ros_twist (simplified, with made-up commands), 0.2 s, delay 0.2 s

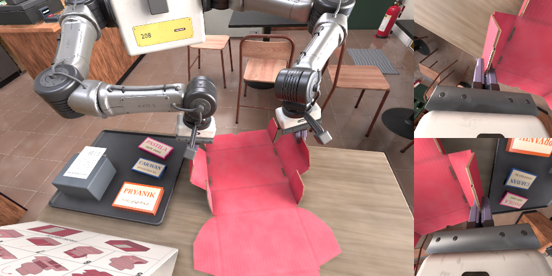R 516 -3 984, -4 -26 -97, -15 -95 26, 2. L 563 295 984, 4 25 -97, -15 -95 -26, 2. Camera 917 -16 1434, -68 10 -72, 23 97 -8

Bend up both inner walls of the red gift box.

right_twist: {linear: {x: -0.002, y: -0.018, z: 0.001}, angular: {x: 0.10, y: 0.00, z: 0.00}}
right_gripper: {position: 0.040}
left_twist: {linear: {x: 0.004, y: 0.017, z: -0.005}, angular: {x: -0.06, y: 0.01, z: 0.00}}
left_gripper: {position: 0.042}
